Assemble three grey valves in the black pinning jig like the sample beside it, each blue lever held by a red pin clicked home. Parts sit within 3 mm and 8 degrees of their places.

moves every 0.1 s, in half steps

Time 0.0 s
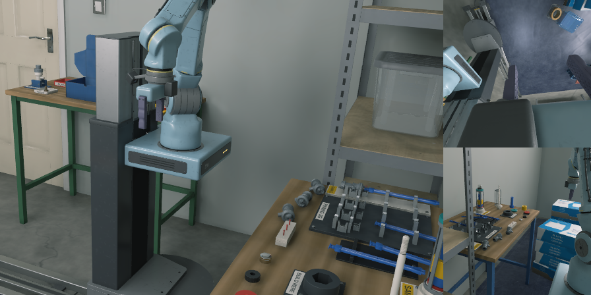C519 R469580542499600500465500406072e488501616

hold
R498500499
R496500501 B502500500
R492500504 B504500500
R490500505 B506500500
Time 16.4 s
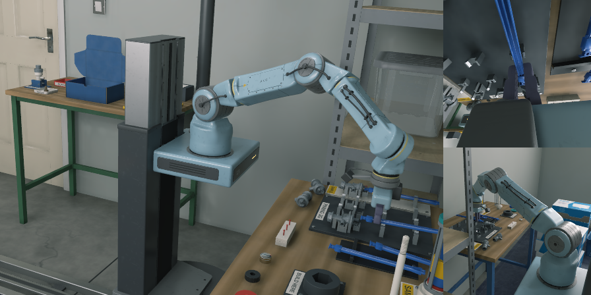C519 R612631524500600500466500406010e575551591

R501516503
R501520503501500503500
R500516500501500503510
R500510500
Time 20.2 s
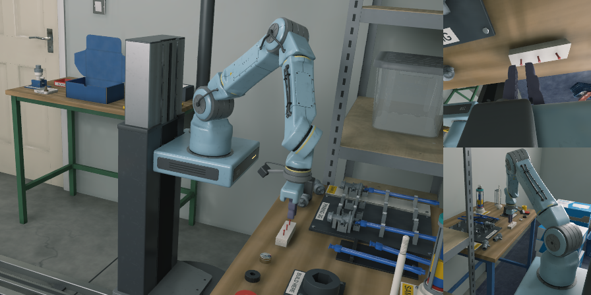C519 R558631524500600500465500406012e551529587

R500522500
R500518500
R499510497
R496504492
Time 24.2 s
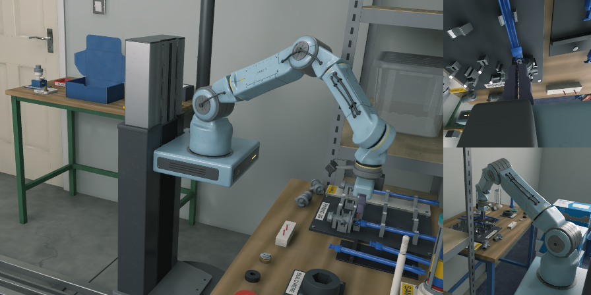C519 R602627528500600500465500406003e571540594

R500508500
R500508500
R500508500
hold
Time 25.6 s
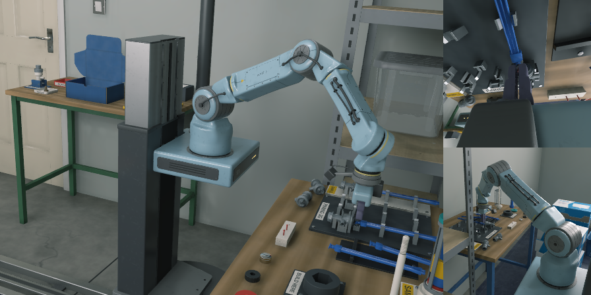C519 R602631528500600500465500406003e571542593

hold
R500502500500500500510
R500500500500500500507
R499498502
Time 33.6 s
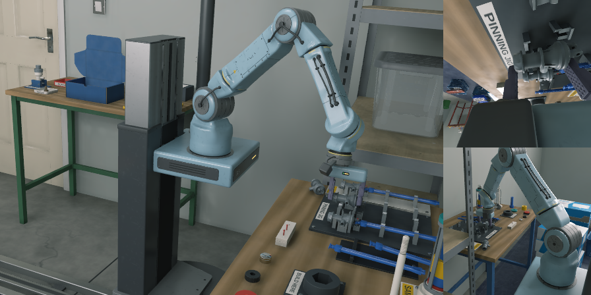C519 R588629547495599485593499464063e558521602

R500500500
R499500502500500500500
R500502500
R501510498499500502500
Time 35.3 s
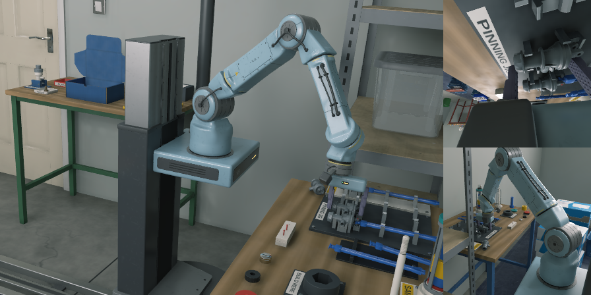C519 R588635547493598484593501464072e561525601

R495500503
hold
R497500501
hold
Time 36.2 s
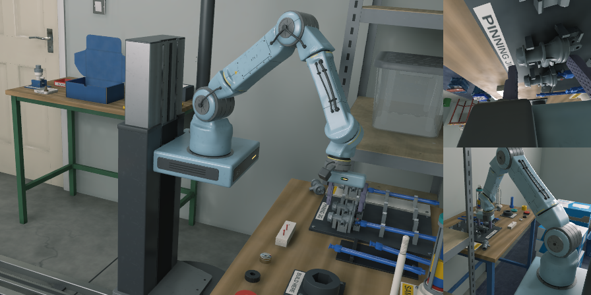C519 R588631547494599484593500464072e559522602

R521466463505536491460
R527480450506550489460
R530494442506558487466
R533502439506558487500
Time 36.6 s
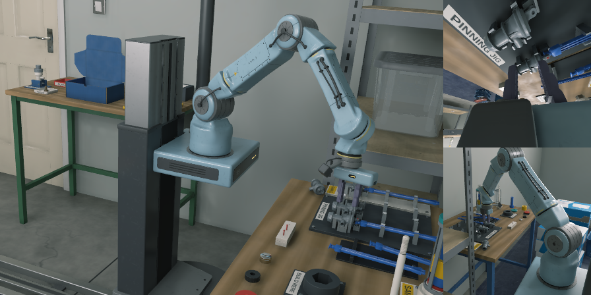C519 R593626537497599490575495434024e560526597

R533502437506560487500e521548467
R535500440507560485500e521550469
R533500439507560485500
R531500439506560487500
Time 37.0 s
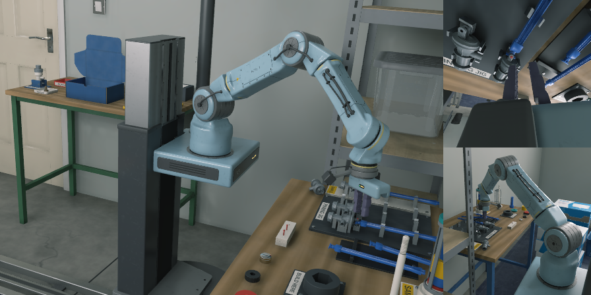C519 R600626523504600495537494407018e564538589

R533502439506558487500
R535502440507558485500
R531500439505558485500
R530504440504556487500
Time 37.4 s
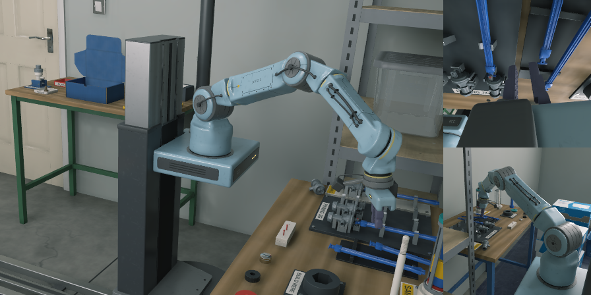C519 R607626510513599496492497400018e565551581

R530508447506548489500
R519516462504528493500
R509520478501512496500
R506514489
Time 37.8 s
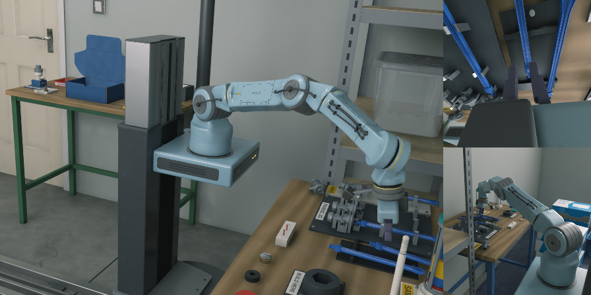C519 R612629501517598495468501405018e565565574

hold
hold
hold
R497512495500496500500
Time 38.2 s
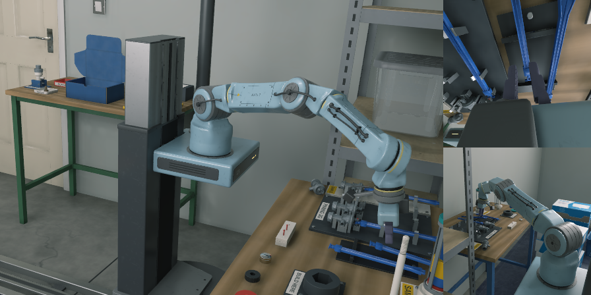C519 R612630501517598495468500405018e565566574

R494526492
R496530494498498499500
R503522499498498499496
R503510497
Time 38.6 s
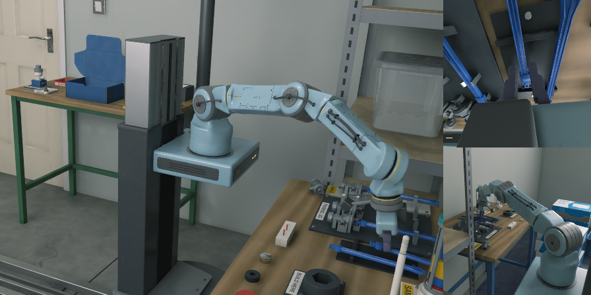C519 R611635500517598494470500405014e565569573

R498506493
R497502495
hold
hold
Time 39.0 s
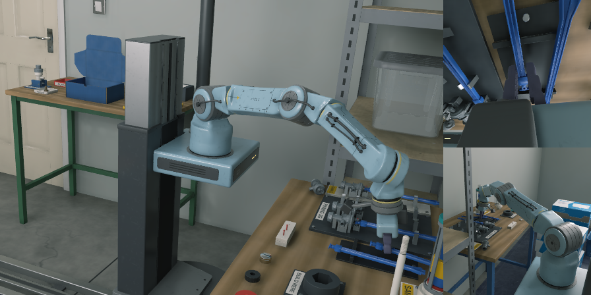C519 R611636499517598494470500405014e564571572

R500498500500500500493
hold
R500500500
hold
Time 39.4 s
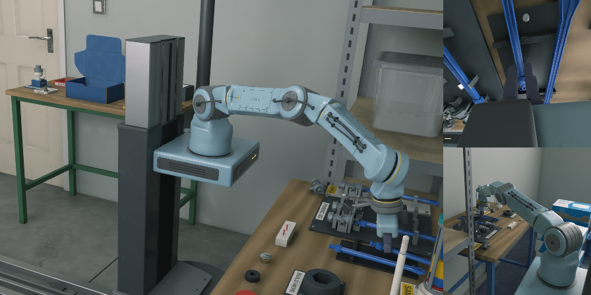C519 R611636499517598494470500405010e564571572

hold
hold
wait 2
R500484500
R501468503
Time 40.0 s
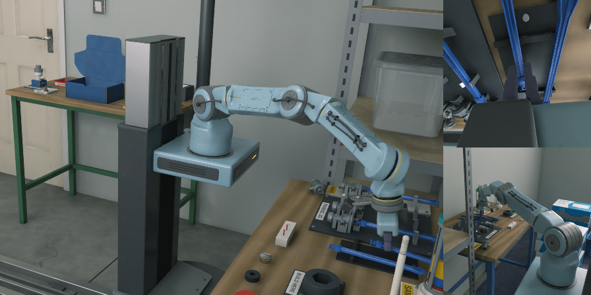C519 R611634499517598494470500405010e564571572

R505464523499502497500
R510474547499502496500
R513480563499502496500
R512490573497502495500
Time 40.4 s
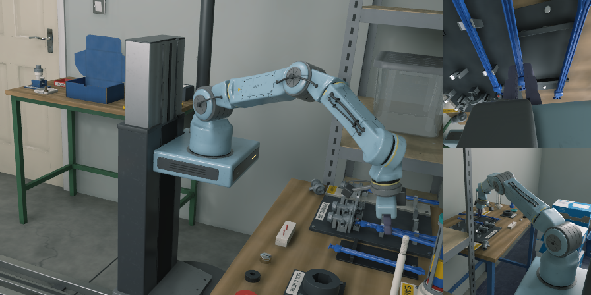C519 R613629509521598493469500405010e566556579

R514494587498502493500e514416566
R518494599499504491500
R517498601497504491500
R516500598496504492500
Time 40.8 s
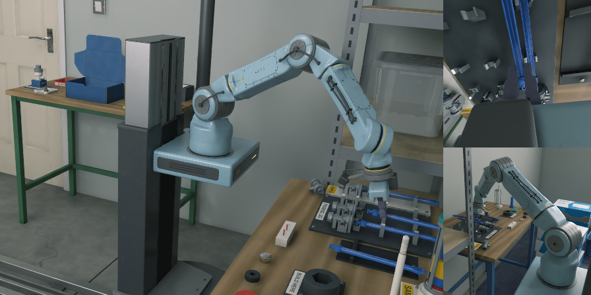C519 R617628530527596490466500406010e568538594

R514504587497502495500
R510512558
R506520532501500498500
R503516511
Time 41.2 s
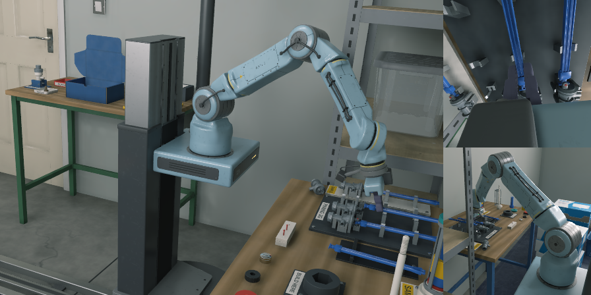C519 R619631542529595489466500406010e569532601

hold
hold
hold
R499508502
R499518504499500502500
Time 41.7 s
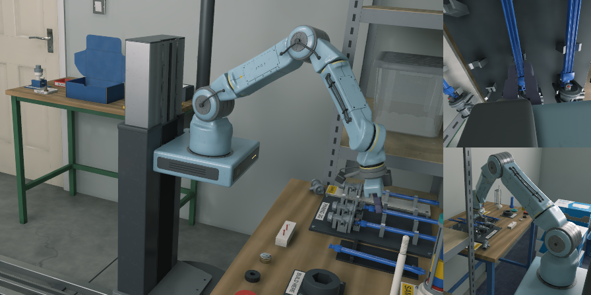C519 R619632542529595489466500406010e569532600

R499520502
R500516500500500500510
R498508499
hold
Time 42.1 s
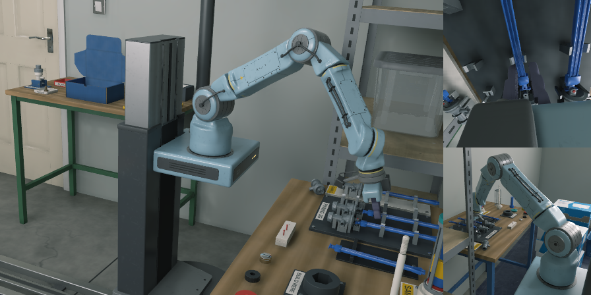C519 R619635542529595489466500406020e570534599

R492500504
R487500506
R485500506500500500492
R485500506
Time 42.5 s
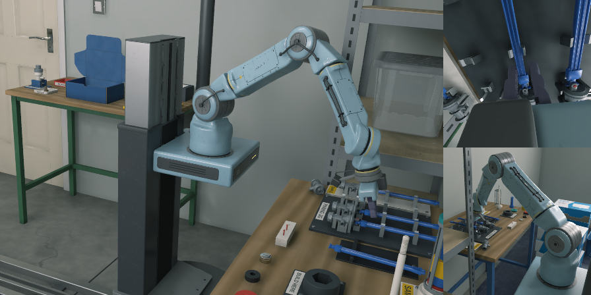C519 R617635543529595489466500406014e568533599

hold
hold
R502502501
R504502499499500502505
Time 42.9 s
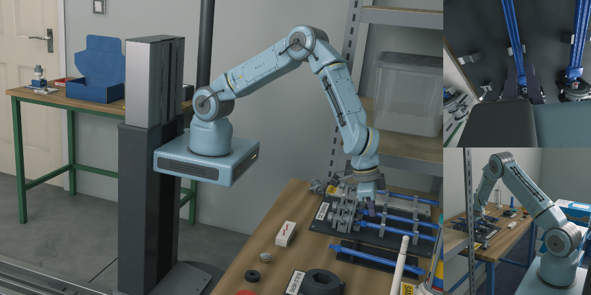C519 R616635543529595489466500406012e568532599

R504500501
R503500503500500500500
R501500503
hold
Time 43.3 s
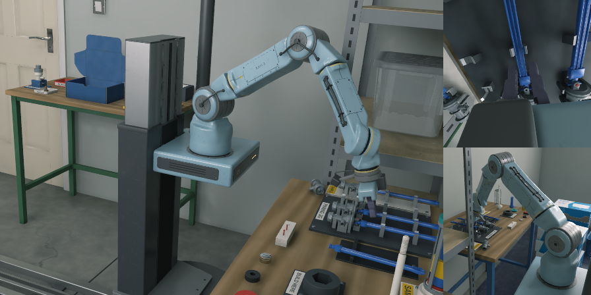C519 R617635544528595489466499406017e569532600

hold
hold
R500482500
R497466497500500500495
R475458487501500503500
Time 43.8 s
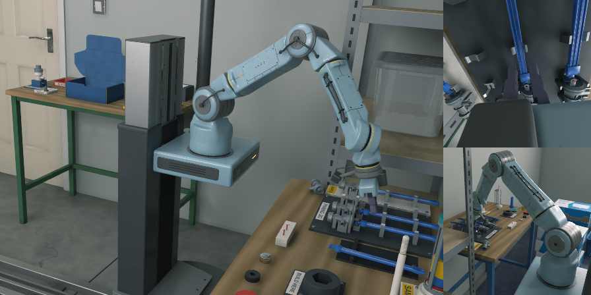C519 R617631544529595489466499406017e568530601

R449462477504500508500
R421476464504500512500e476484490
R407494457504500512500e475494479
R401502455506500513500e471498472
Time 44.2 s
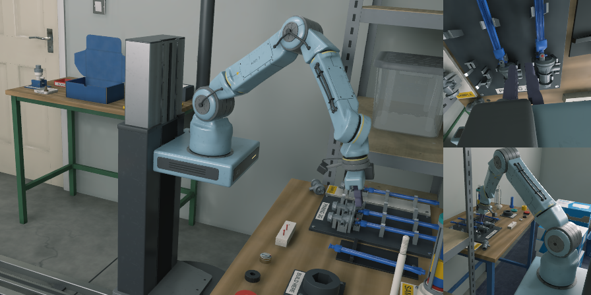C519 R601626537522597492466500406012e562527599

R397500454506500515500e468500468
R401500455506500515500
R399502454506500515500
R399502454506500515500
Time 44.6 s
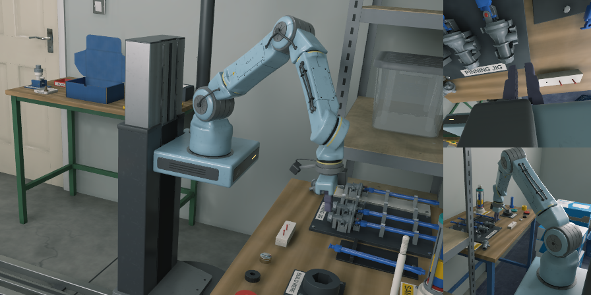C519 R579626527511599496465500406012e555527592

R401500455504500514500
R410504460504500514500
R423508466504500512500
R451514477
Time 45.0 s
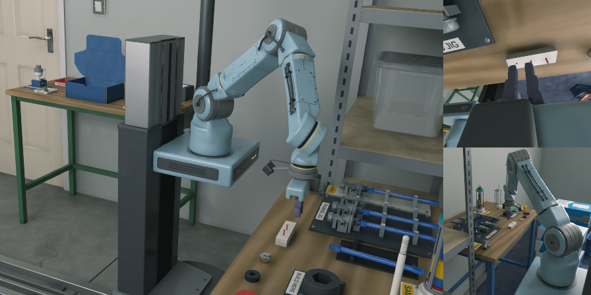C519 R559627518501600500465500406012e549530585

R473518487
R489514494
hold
hold
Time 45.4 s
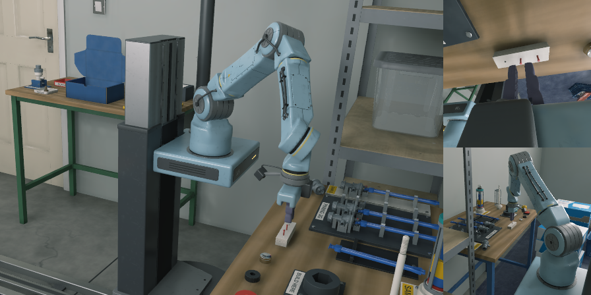C519 R555630516500600500465500406012e548531582

hold
R499510502
R499522502
R500524500
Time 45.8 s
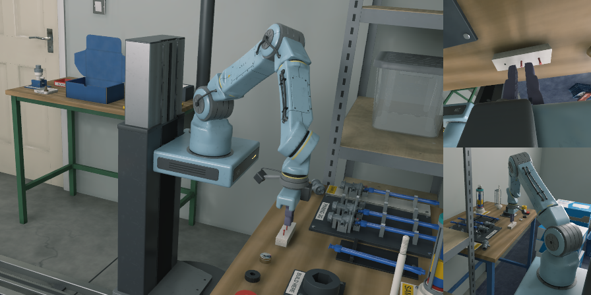C519 R555633517500600500465500406012e548532582

R500518500
R499510497
R498502493
R498500493
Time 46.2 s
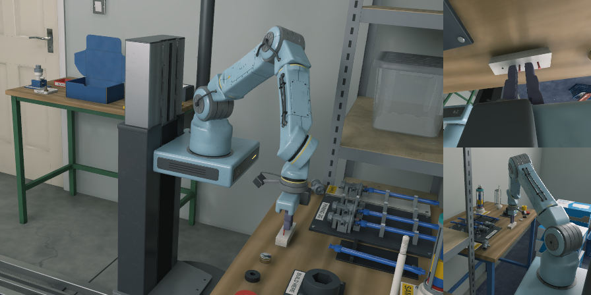C519 R555634516500600500465500406012e548534580

hold
R500500500
R500498500499500502488
hold
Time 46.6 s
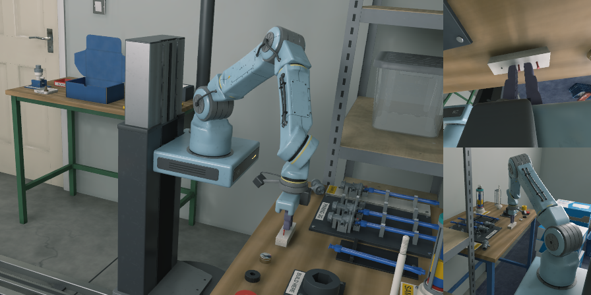C519 R554634516500600500465500406007e548534580

R500500500500500500500
hold
hold
hold
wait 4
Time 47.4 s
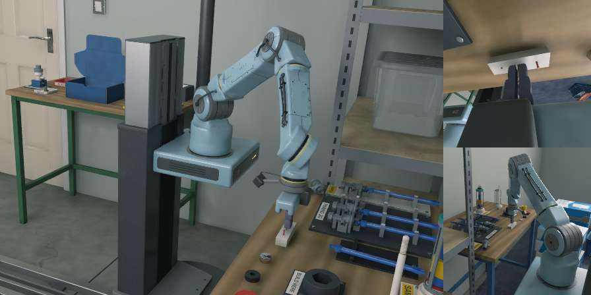C519 R554634516500600500465500406003e548534580

R502490501
R502478501
R503460503
R513452506
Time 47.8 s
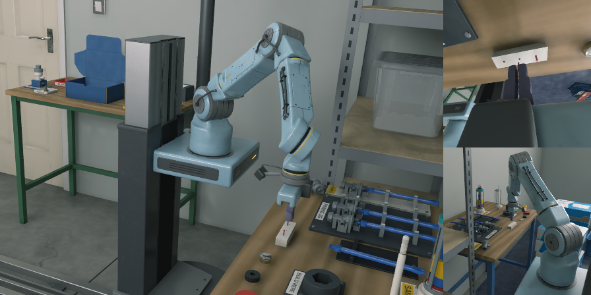C519 R555628516500600500465500406003e548531582

R543462523e523480533
R575478542e541488541
R594492554e548494545
R594496554e547498543
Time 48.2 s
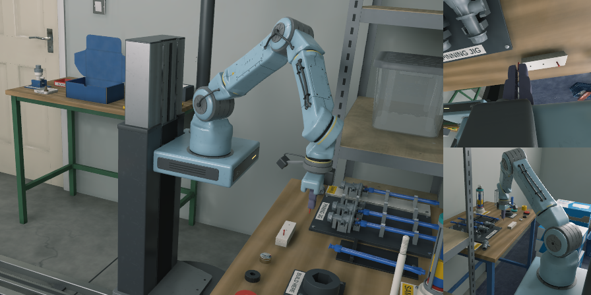C519 R572624525500600500465500406003e555528590

R596498555
R598500555
R596500555
R594498554
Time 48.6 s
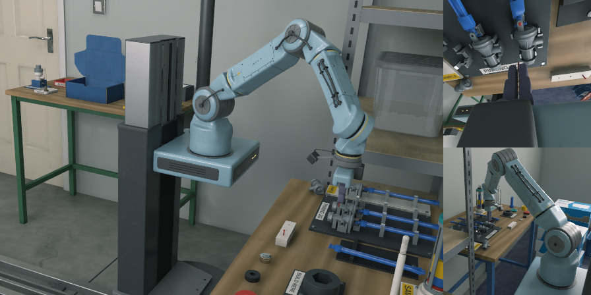C519 R593623537500600500465500406003e565529600

R589500550
R576506544
R551514530
R529518516
